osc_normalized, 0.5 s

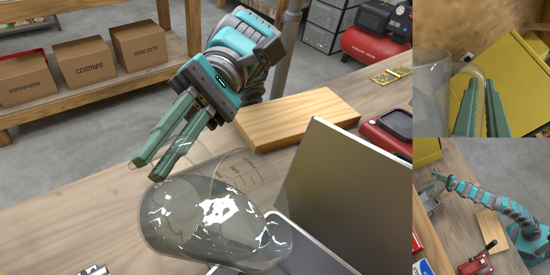R 806 31 1164, 99 -16 -1, -10 -70 71, 10. Camera 955 125 1362, -68 -20 -70, -27 96 -1

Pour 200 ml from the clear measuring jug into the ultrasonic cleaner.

[0.012, 0.077, 0.022, -0.211, 0.016, -0.011, 1.00]
